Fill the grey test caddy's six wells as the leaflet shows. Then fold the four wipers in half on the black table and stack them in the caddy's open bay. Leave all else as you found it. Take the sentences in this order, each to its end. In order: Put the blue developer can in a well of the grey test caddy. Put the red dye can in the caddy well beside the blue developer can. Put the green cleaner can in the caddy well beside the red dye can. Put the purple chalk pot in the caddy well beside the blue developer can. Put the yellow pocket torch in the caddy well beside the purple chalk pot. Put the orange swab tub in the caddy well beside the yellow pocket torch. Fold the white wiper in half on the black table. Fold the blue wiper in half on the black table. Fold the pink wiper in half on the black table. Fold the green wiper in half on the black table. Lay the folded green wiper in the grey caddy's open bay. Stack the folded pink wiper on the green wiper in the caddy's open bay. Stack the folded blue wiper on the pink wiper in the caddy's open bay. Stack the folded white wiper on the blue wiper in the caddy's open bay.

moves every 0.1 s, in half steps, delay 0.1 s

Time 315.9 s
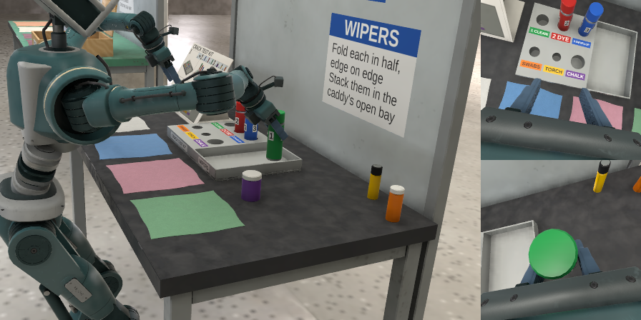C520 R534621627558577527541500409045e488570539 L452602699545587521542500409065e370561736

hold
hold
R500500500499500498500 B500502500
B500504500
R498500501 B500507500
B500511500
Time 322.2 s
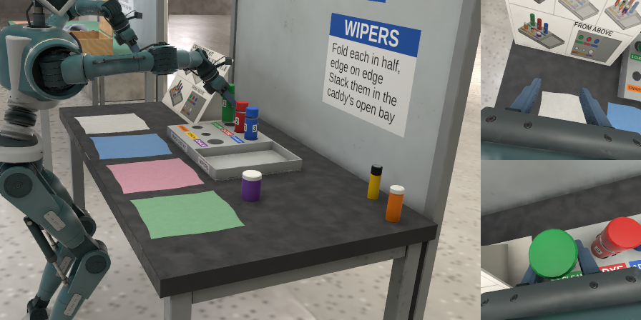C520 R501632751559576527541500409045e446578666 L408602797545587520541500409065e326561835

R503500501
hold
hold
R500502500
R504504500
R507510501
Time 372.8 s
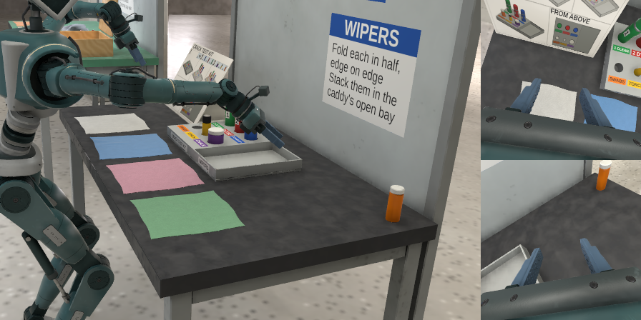C520 R536627628578563499499500400064e435582583 L412602774545587521543500410065e329562810

B498477506
B498475507
B497473507
B497471508
B497468509
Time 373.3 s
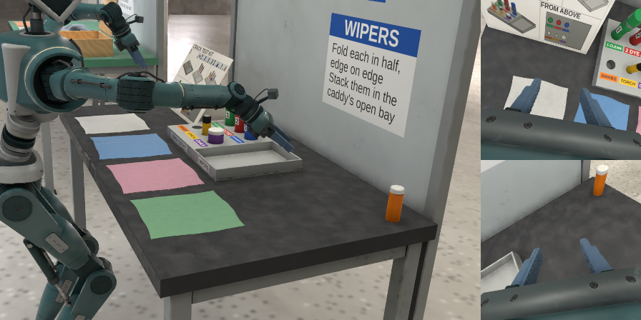C520 R542627620578563501502500400064e442582572 L415602763545587522545500411065e331562796

B498466509
B497465510
B497464510
B497463510
B497462510
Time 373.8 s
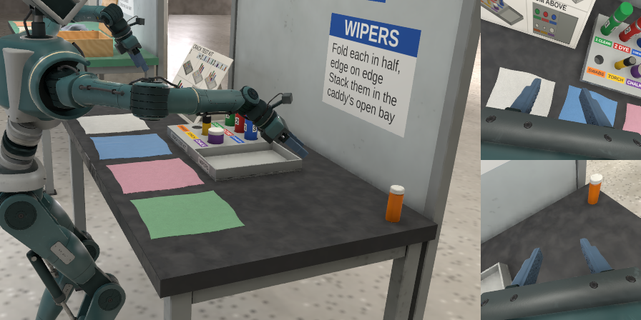C520 R551627610578563504505500400064e453582558 L418602747544587524549500413065e334562778

B497461511
B497460511
B497460511
B497461511
B496461511
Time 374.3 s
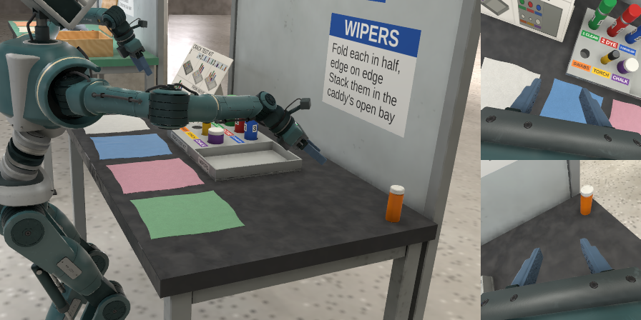C520 R561627599577563507509500400064e464582546 L423602732543587526552500415065e337562761

B496462511
B497463510
B498464510
B497465510
B497467509
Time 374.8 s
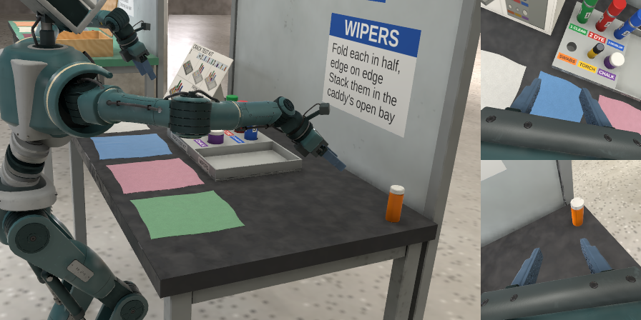C520 R572627588577563510513500401064e479582529 L429602715541587528556500417065e342562738

B497468508
B498470508
B498473508
B498475507
B498478506
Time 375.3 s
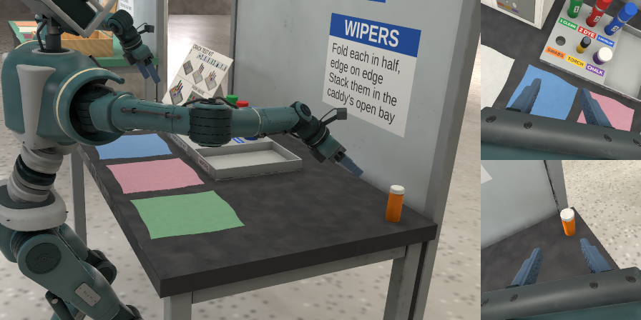C520 R580627581577563512516500401064e487582520 L433602704541587529558500418065e345562726

B498481505
B498484505
B499486504
B499489503
B499492502
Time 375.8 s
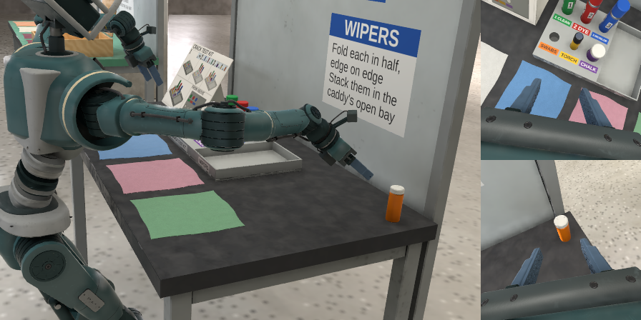C520 R585627576576563514518500402064e495582513 L436602696540587530559500420065e348562716

B500496501
hold
hold
hold
hold
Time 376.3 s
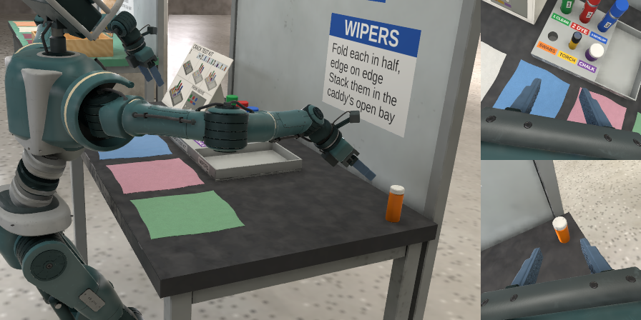C520 R586627576576563514518500402064e495582512 L436602696540587530560500420065e348562715

R506504500500500500496
R514510503
R522520506
R528524506
R535528505
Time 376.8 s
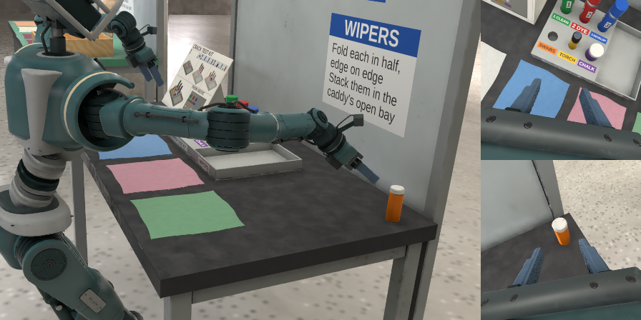C520 R590631577576563514518500402060e497582516 L436602696540587530560500420065e348562715

R539530506
R540532508
R540532508
R540532508
R538532508
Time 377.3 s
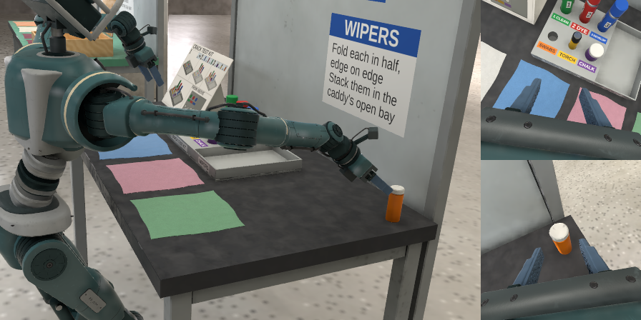C520 R601640579576563514518500402060e502586527 L436602696540587530560500420065e348562715

R538530508
R537530506
R535530507
R533526506502500499500
R526520505
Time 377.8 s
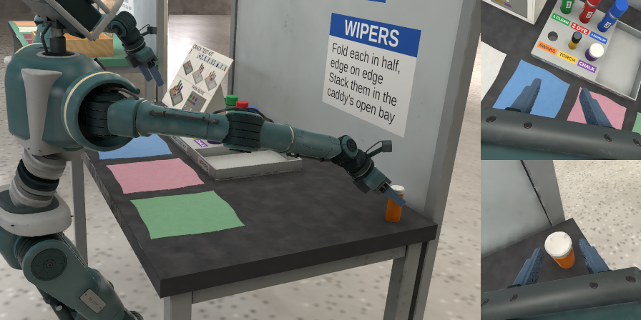C520 R611648580576563514518500402060e505592540 L436602696540587530560500420065e348562715

R516514502
R507506501
hold
R501500502
hold
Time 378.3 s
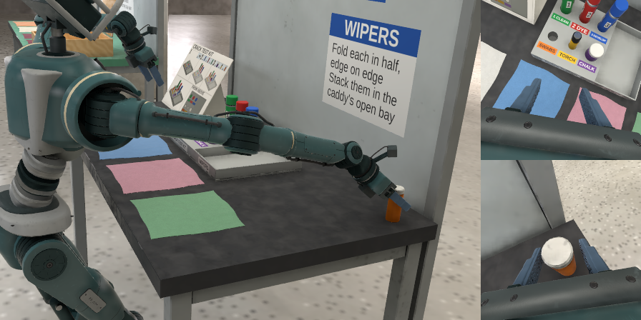C520 R613650581577563514518500402060e505594544 L436602696540587530560500420065e348562715

hold
R499500498500500500497
hold
R500500500500500500497
hold
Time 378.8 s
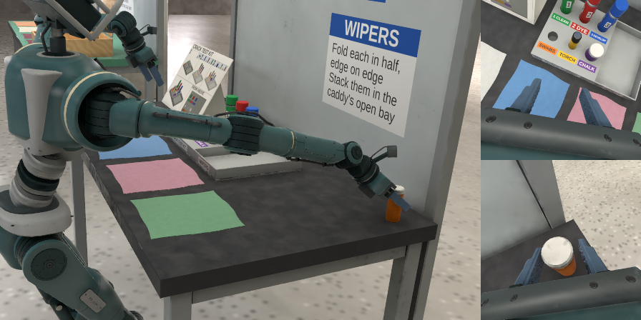C520 R613650581577563514518500402055e505594544 L436602696540587530559500420065e348562715

R500500500500500500497
hold
R500500500500500500497
hold
R500500500500500500497
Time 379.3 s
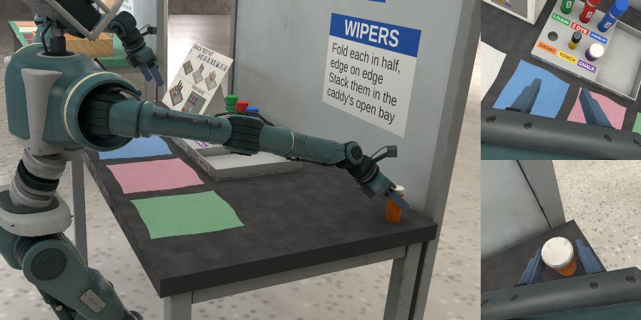C520 R613650581577563514518500402049e505594544 L436602696540587530560500420065e348562715

R500500500
R500500500500500500497
hold
R500500500500500500497
hold
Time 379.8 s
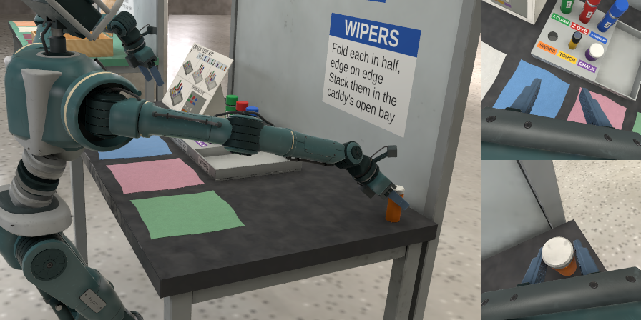C520 R613650581577563514518500402040e505594544 L436602696540587530560500420065e348562715

R500500500500500500497
hold
R500500500500500500497
hold
R500500500500500500497
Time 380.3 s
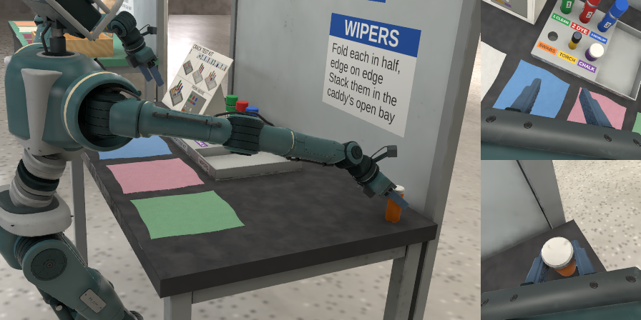C520 R613650581577563514518500402036e505594544 L436602696540587530560500420065e348562715

hold
R500500500500500500497
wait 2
R497488499
R495474498
R492454497
R486442497
R476440505500498500500
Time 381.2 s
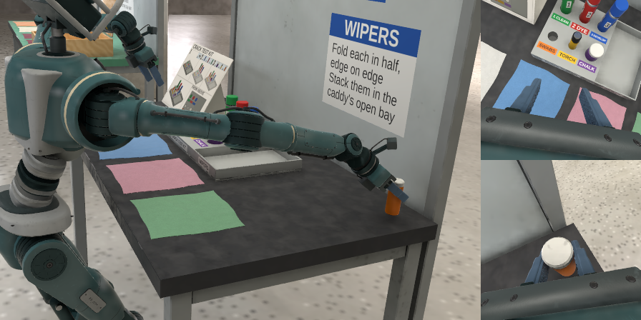C520 R611641580577563514518500402036e505589538 L436602696540587530560500420065e348562715

R462450513500494500500
R446468522498492501500
R435482531498492501500e487474458
R429488538500490500500
R426490536500490500500
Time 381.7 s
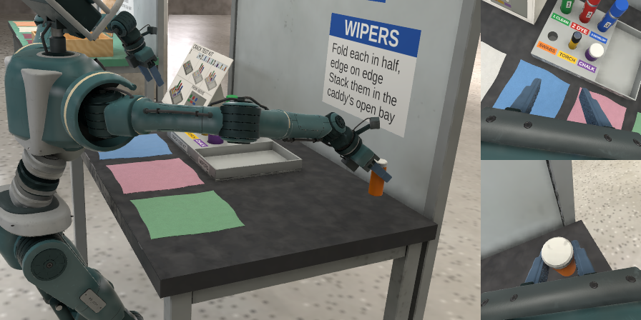C520 R596632587575563519525500403036e502582527 L436602696540587529560500420065e348562715

R426492536500490500500
R427492538501490502500
R427490538501490502500
R427490538500488500500
R428490536500488500500
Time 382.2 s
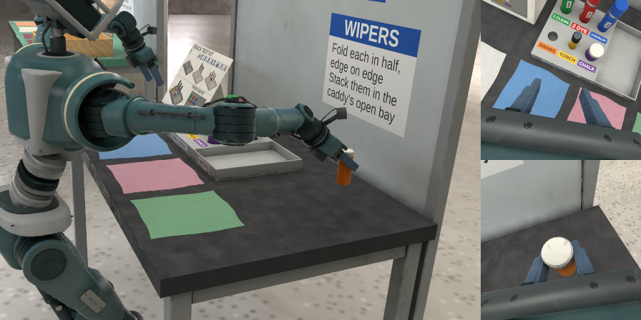C520 R576630597573563527534500406036e499581519 L436602696540587530560500420065e348562715

R426490536500490500500
R426490536500490500500
R427490538500490500500e499488503
R427490538498490501500e501488502
R427490538498490501500e502492506
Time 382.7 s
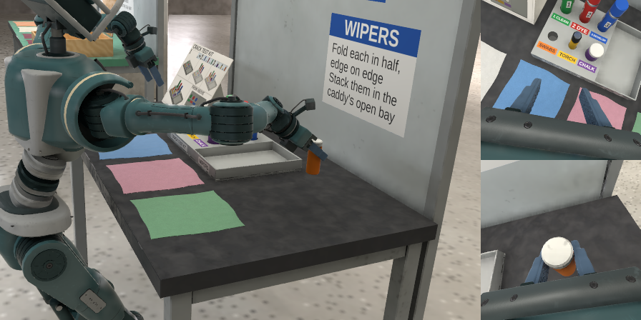C520 R558627606571562533542500409036e498580518 L436602696540587530560500420065e348562715

R426492536501490502500
R426492536500490500500
R427490538500490500500
R427490538500488500500
R426490536500488500500
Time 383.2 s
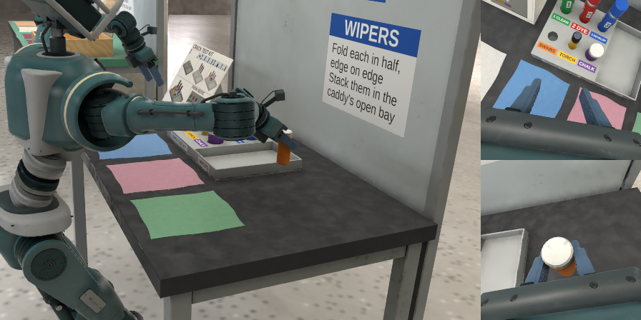C520 R538624617567563539551500414036e499578521 L436602696540587530560500420065e348562715

R424490537500490500500
R424490537500490500500e509480537
R427492538498490501500e510480541
R432490534498490501500e509488539
R437492532500492500500e509486537
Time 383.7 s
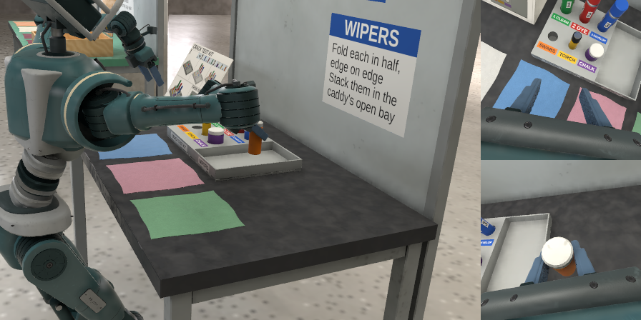C520 R516621628563563546559500420036e502574531 L436602696540587530560500420065e348562715

R451494524500494500500e505488535
R467496515500496500500
R485498506
hold
R501500502
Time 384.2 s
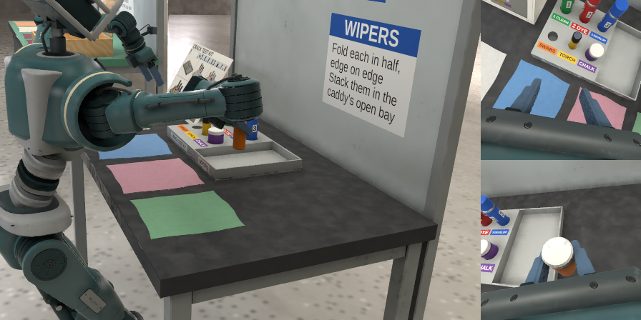C520 R509620631561563548562500421036e503572536 L436602696540587530559500420065e348562715

hold
R500500500
B500502500
B500504499
B501507498
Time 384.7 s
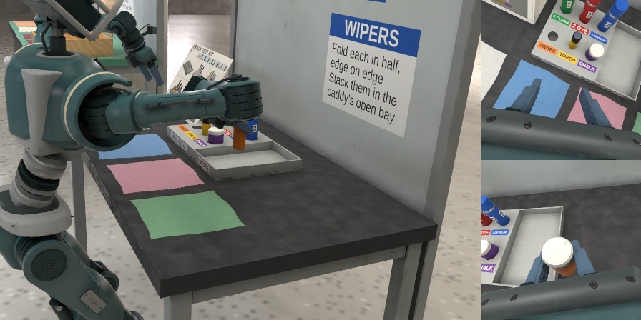C520 R509620632561563548562500421036e503572537 L436602696540587530559500420065e348562715

B501509498
B501512497
B501515497
B502518496
B502520496
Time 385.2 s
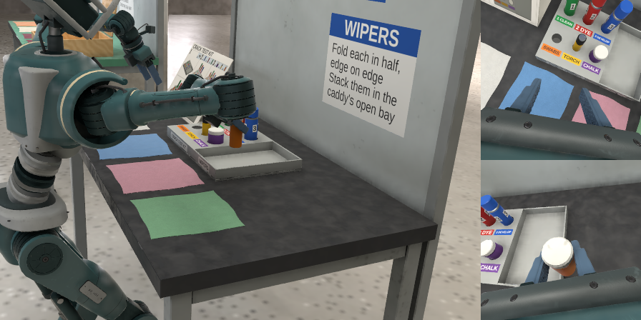C520 R505620636562563547561500421036e498572542 L434602702541587529559500419065e346562722

B503522495
B503524494
B503527494
B502529493
B503531493
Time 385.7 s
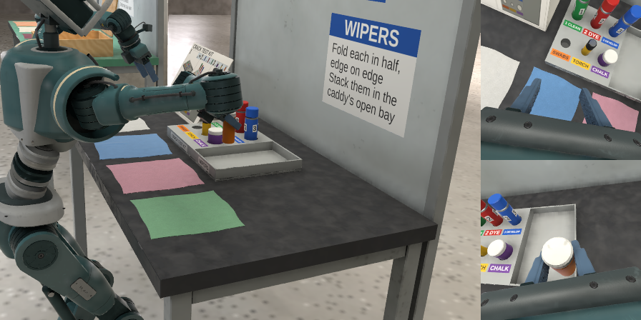C520 R499620646563563546559500419036e490572551 L429602713541587528557500418065e342562735

B503532493
B504534493
B504535492
B504536491
B503537491
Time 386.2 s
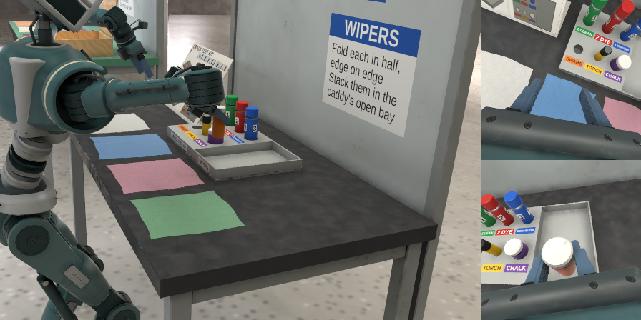C520 R492620659564563544557500418036e479572564 L423602727542587527554500416065e337562752

B504539491
B504539491
B504540491
B504540491
B504540491
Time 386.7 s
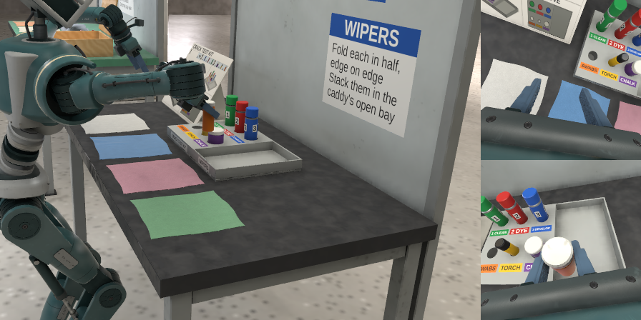C520 R483620673566563542554500416036e468572580 L417602744543587525551500414065e331562772

B504540491
B504539491
B504538491
B504538491
B504538492
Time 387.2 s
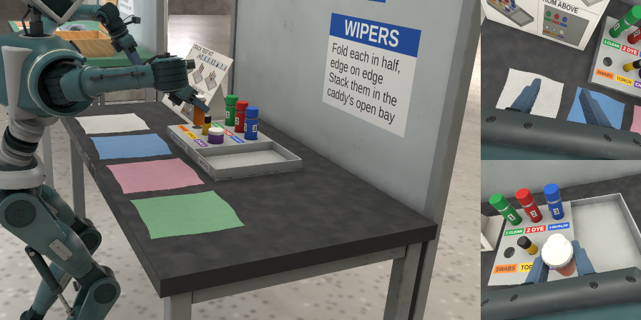C520 R475620688567563540551500414036e457572595 L412602762544587524548500412065e327562792

B504537492
B504535492
B503533492
B503532493
B503530493
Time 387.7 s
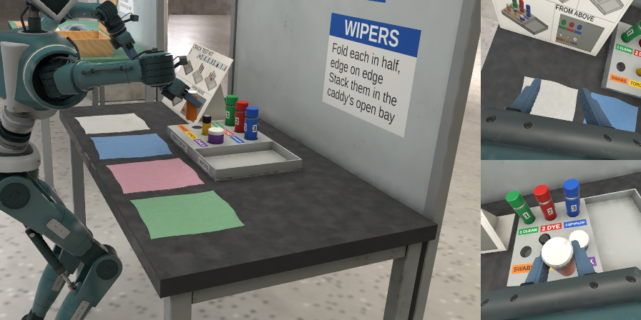C520 R469620701568563538549500413036e449572607 L408602776544587523546500411065e324562807

B503528494
B503526494
B502524494
B502522495
B502520496
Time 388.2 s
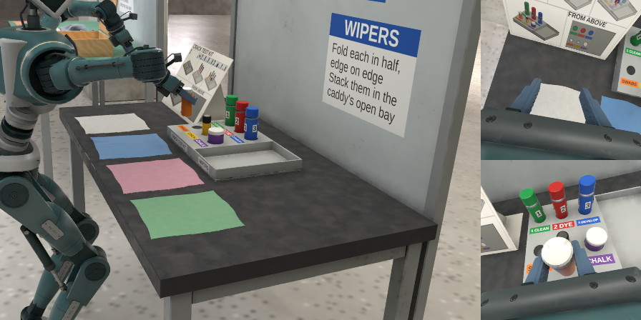C520 R464620711569563536547500412036e442572618 L405602788545587522544500410065e322562821

B502517496
B501514496
B501511497
B501509498
B501506499
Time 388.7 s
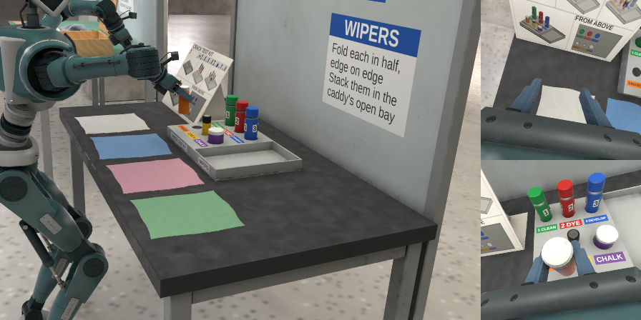C520 R462620718569563535545500411036e437572626 L403602795545587521543500410065e320562831

B500504500
hold
hold
hold
hold
hold
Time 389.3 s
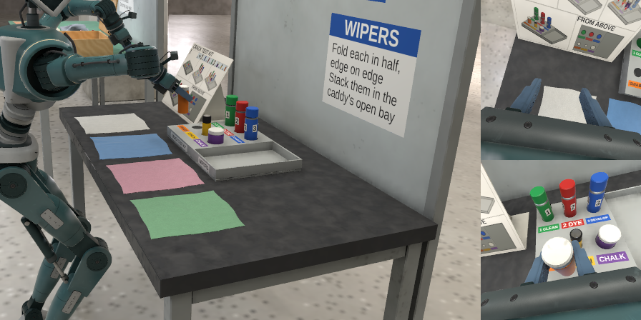C520 R461620718569563535545500411036e437572626 L403602796545587521543500410065e320562832

R502502506
R505506513
R509510522
R511514528
R515516533
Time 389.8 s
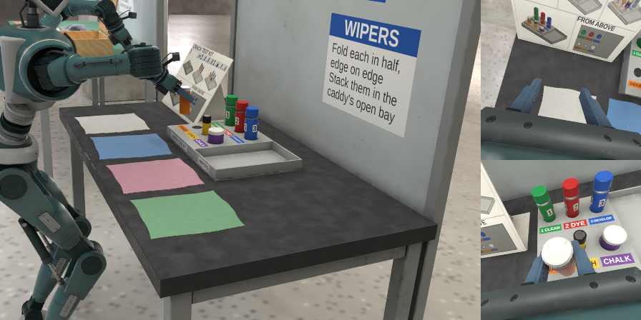C520 R463622723569563535545500411036e439573631 L403602796545587521543500410065e320562832

R515518537
R515518537
R515516537
R517518536
R516518534
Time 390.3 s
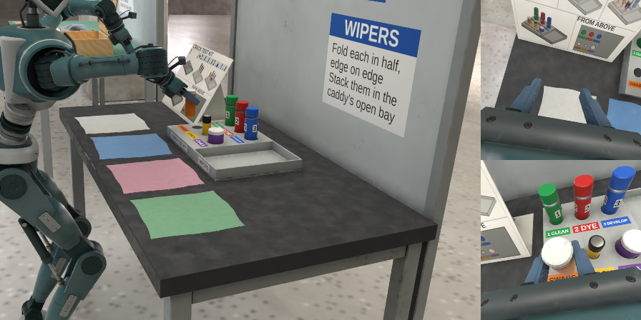C520 R468627733569563535545500411036e442575641 L403602796545587521543500410065e320562832

R517524530
R516528524
R516530517
R515530509500502500500
R513524506
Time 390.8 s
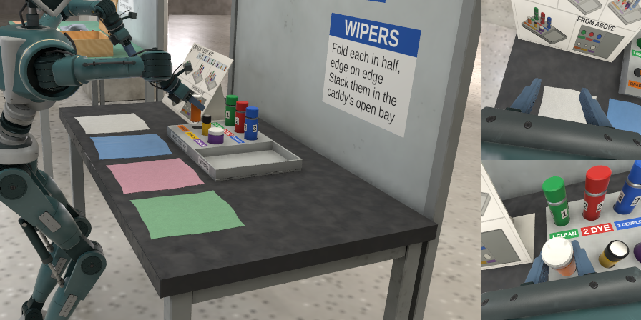C520 R472635738570563535545500411036e443580648 L403602796545587521543500410065e320562832

R508516503
R503508501
hold
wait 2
R499500498
R498502496
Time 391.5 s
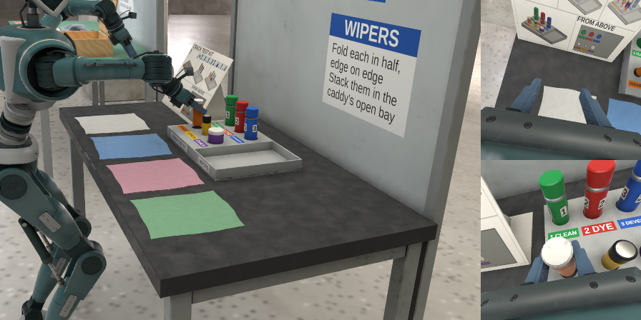C520 R473637739570563535545500411036e443581649 L403602796545587521543500410065e320562832

R498506496
R499512498
R500514500
R500514500
R500514500
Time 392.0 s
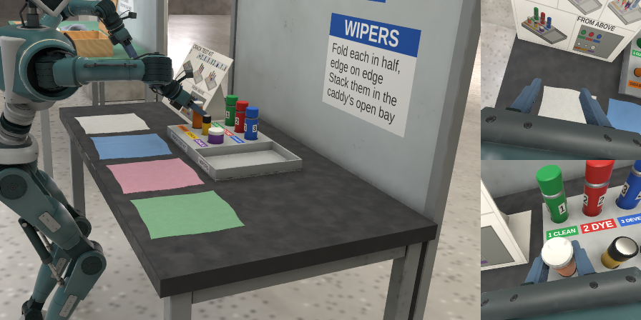C520 R473640738570563534545500411036e443582648 L403602796545587521543500410065e320562832

R500514500
R500510500
R500506500
hold
hold
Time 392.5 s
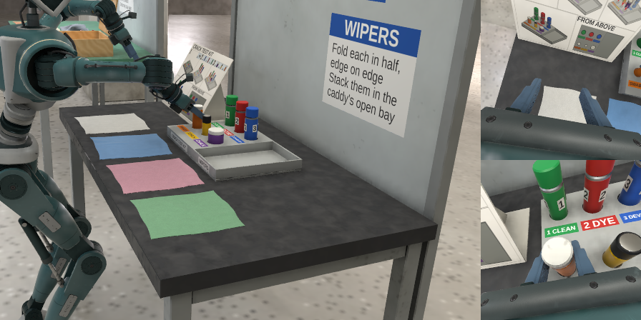C520 R473642738570563535545500411036e444584649 L403602796545587521543500410065e320562832

R500500500
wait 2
R500502500
R500506500
R500512500
R500514500
R500516500
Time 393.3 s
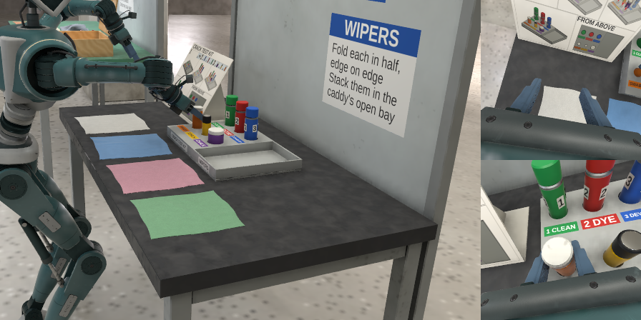C520 R473644738570563535545500411036e444585649 L403602796545587521543500410065e320562832

R500516500
R500514500
R500508500
hold
R500502500
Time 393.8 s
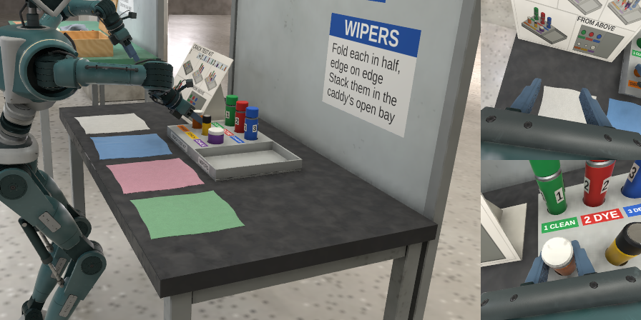C520 R473647738570563535545500411036e444587649 L403602796545587521543500410065e320562832

hold
hold
R500502500500500500520
hold
hold
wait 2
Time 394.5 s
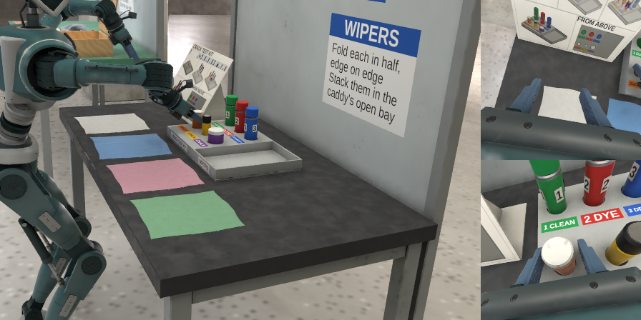C520 R473648738570563535545500411056e444587649 L403602796545587521543500410065e320562832

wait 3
R494492496501500502500
R486482493500500504500
R476470488498500505500
R465460484496500506500
R463454483495500509500e496460484
